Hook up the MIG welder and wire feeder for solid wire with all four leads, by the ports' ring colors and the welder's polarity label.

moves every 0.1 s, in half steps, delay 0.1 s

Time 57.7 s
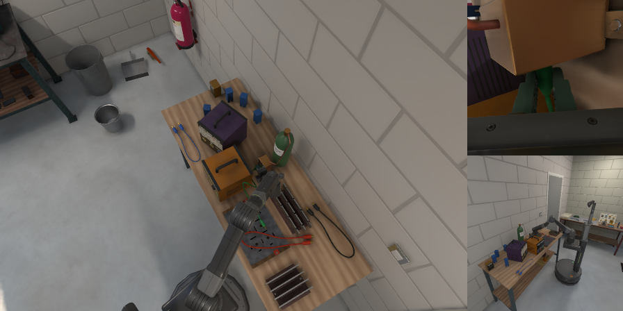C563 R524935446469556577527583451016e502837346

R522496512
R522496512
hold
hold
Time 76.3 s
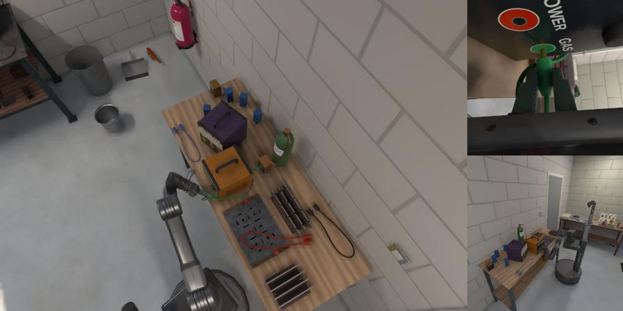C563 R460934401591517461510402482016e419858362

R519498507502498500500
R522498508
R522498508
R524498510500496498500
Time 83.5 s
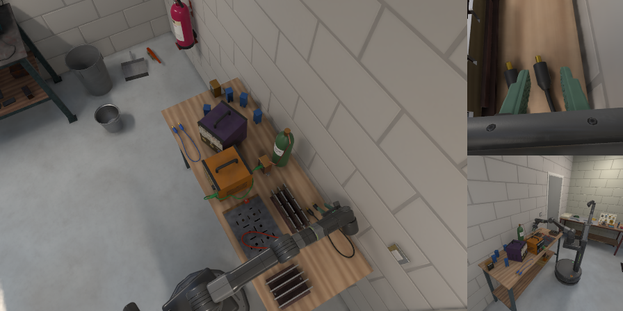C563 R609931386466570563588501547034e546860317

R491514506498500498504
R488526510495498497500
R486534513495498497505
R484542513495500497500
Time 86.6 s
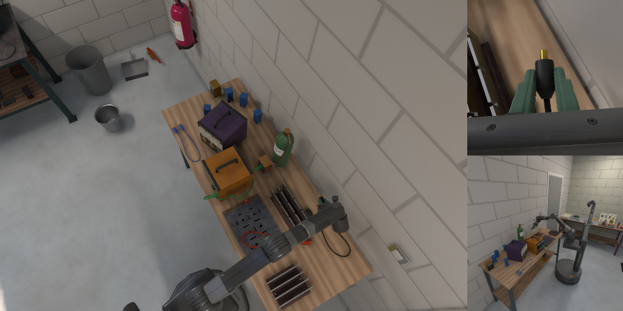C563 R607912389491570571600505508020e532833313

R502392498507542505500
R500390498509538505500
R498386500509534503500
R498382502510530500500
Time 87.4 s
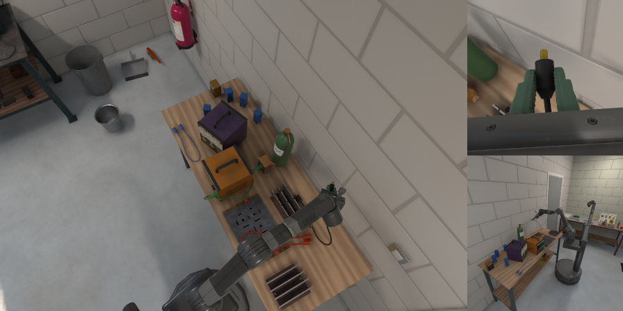C563 R607864390526560576591512459020e510809304

R495376505512518498500
R496376503512518498500
R496376503512518498500
R494374503509518496500
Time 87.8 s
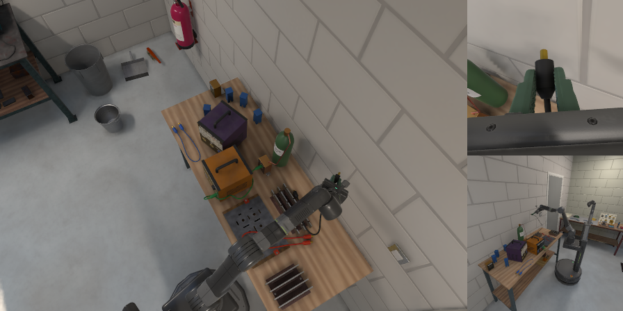C563 R607838391537553576584515448020e502803302

R494376503509520496500
R494376503511520496500
R491380504511518496500
R484382503509516496500
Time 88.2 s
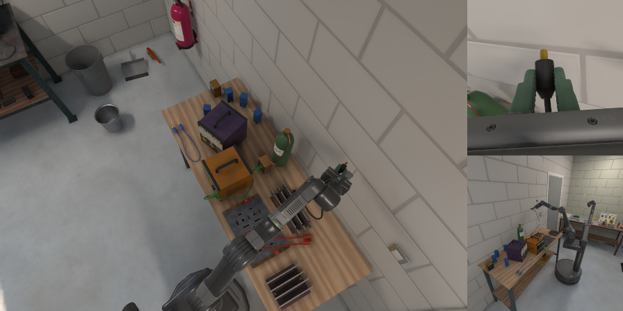C563 R606808392550546573575518437020e497802303

R472390501509512496500
R457398499507508495500
R438406497505504495500
R422414496506500497500
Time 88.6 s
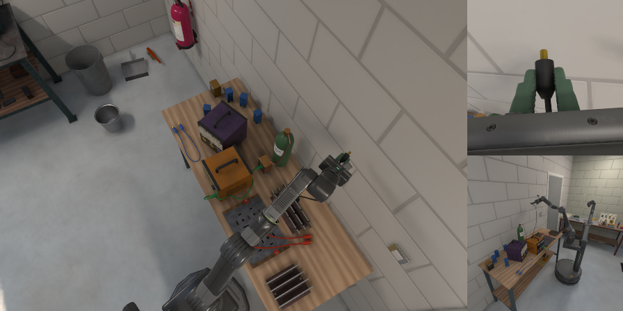C563 R601788392557541571571520432020e495801304

R410422496506498497500
R402428495503496495500
R398432496501494496500
R398432496502494498500
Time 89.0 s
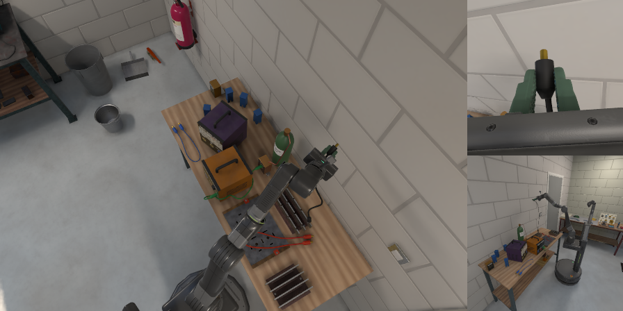C563 R582771391558536573572520433020e484796300

R398434498502494498500
R396434498504494497500
R392440501504492497500
R391446503502490498500
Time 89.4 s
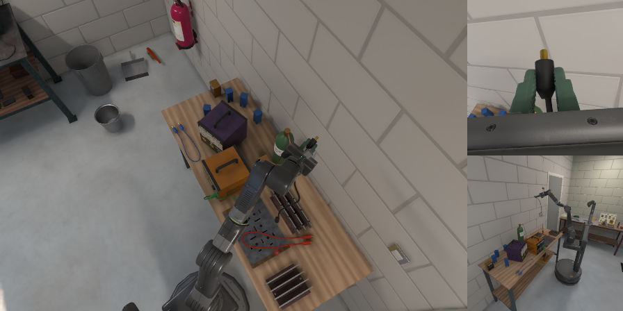C563 R558756391555533577575520437020e472791294

R388456512502488498500
R387464516502488498500
R384472521501486496500
R383476525499486496500
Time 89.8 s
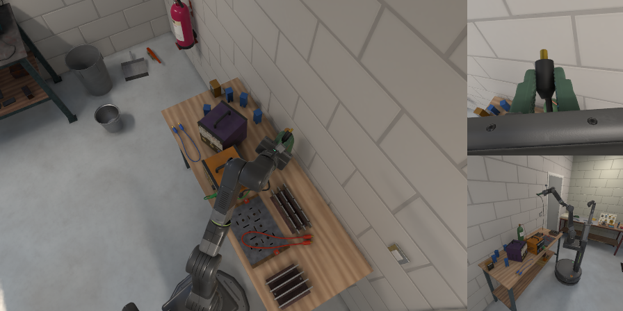C563 R537748394550532581580519443020e466790291

R381480525500484498500
R383482527500484498500
R388482524502484498500
R396484522502486498500
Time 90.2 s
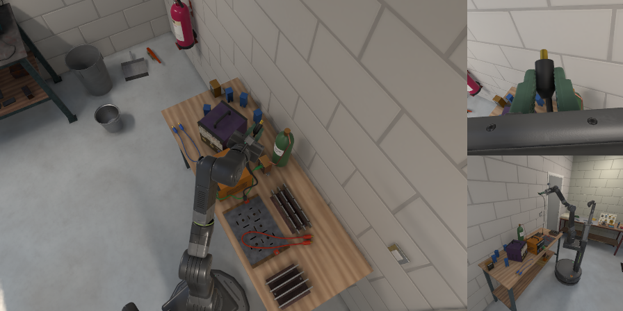C563 R508743400541531586587516453020e459789289

R414486519500488498500
R431488514500490498500
R453492510
R470494505500496500500
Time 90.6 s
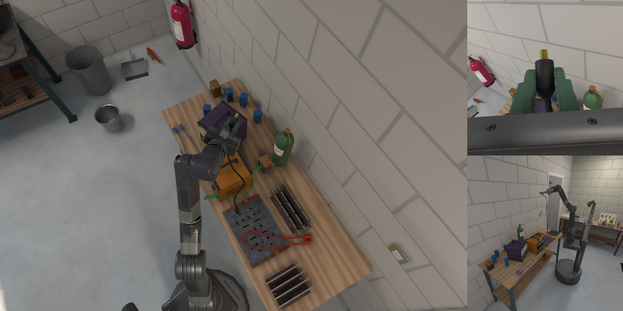C563 R492740404535530589590515460020e456789290

R486496500
hold
R501498496
hold
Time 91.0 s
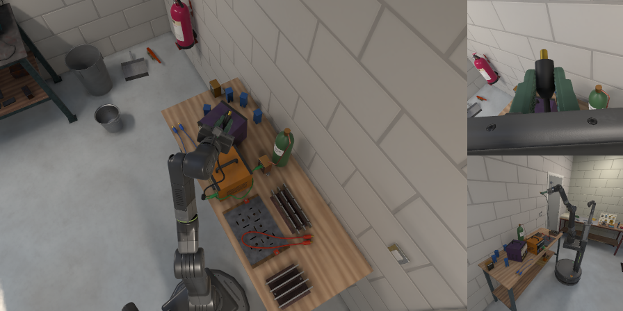C563 R488740405533530589591515461020e455790292

hold
hold
R503500495
R505500495
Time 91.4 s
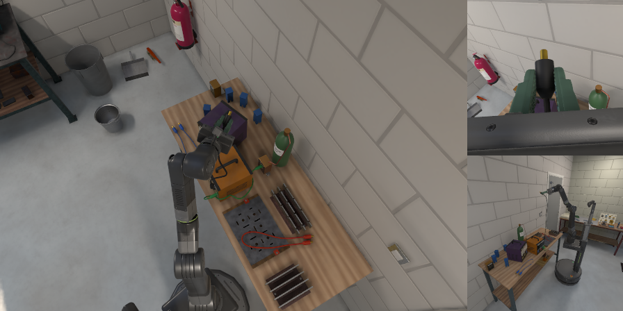C563 R488740405533530589591515461020e455790292

hold
hold
hold
hold
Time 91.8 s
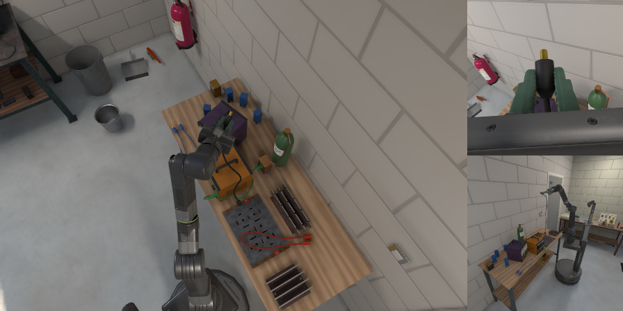C563 R489740404533530589591515461020e455790291

B500501500
B501506500
B503513500
B505522500
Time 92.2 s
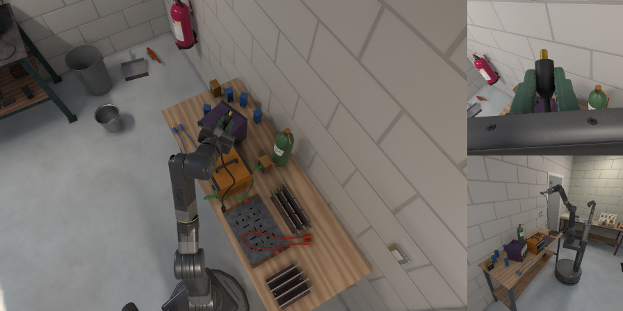C563 R488740405533530589591515461020e455790292

R499502504500500500500 B506530500
B508537500
R498500500 B509543500
B511550500
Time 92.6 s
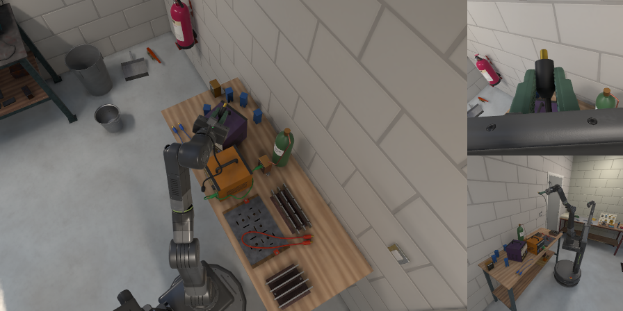C563 R482740416533530590591515461020e449789302

B512556500
B513560501
B513564501
B514567500
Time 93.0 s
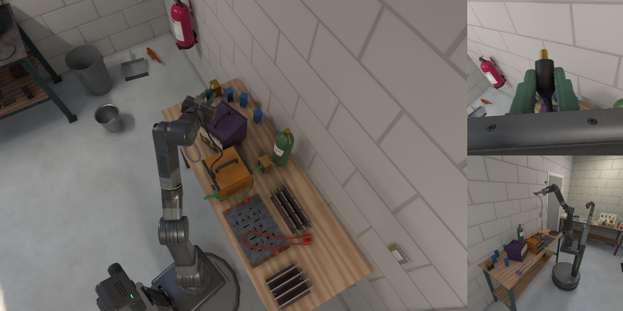C563 R471740437533530590591515461020e438789323

B515569500
B516570500
B515570500
B515569500
